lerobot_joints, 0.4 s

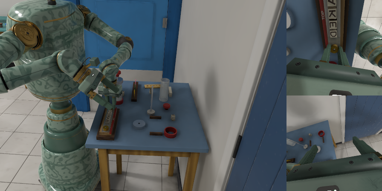R joints 39 79 -33 134 69 -69 -116, 480 -313 267, 76 16 -63, 20 -98 0, 110. L joints 71 0 -92 90 99 -107 -146, 361 -70 54, 1 1 -100, -100 1 -1, 22. Torso joints 384. Base. Camera 788 -998 717, -23 83 -51, 96 29 3
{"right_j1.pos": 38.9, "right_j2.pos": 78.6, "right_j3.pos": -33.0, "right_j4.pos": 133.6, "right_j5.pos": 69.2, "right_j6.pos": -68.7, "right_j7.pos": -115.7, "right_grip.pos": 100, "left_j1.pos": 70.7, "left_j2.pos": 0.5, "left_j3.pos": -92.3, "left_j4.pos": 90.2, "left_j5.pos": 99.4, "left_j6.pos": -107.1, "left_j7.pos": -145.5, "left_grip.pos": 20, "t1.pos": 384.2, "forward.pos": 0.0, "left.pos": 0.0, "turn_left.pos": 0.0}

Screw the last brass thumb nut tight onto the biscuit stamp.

{"right_j1.pos": 38.8, "right_j2.pos": 78.7, "right_j3.pos": -33.0, "right_j4.pos": 133.7, "right_j5.pos": 69.1, "right_j6.pos": -68.5, "right_j7.pos": -115.7, "right_grip.pos": 100, "left_j1.pos": 70.2, "left_j2.pos": 0.5, "left_j3.pos": -91.7, "left_j4.pos": 90.4, "left_j5.pos": 99.1, "left_j6.pos": -107.9, "left_j7.pos": -157.7, "left_grip.pos": 0, "t1.pos": 384.3, "forward.pos": -0.1, "left.pos": 0.0, "turn_left.pos": 0.0}
